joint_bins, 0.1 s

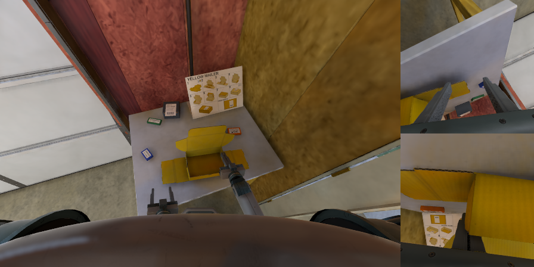R joints -18 6 -14 94 -7 -10 15, 503 -141 55, 88 21 -42, -18 98 10, 2. L joints -5 34 -78 115 -47 -92 85, 290 204 71, 71 28 -64, -15 96 25, 76. Torso joints 942. Base. Head 0 57. Camera 120 1 894, 54 0 -84, 0 -100 0

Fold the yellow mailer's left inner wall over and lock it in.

128 128 128 128 128 128 128 0 128 127 128 120 126 132 134 151 128 128 128 128 128 128
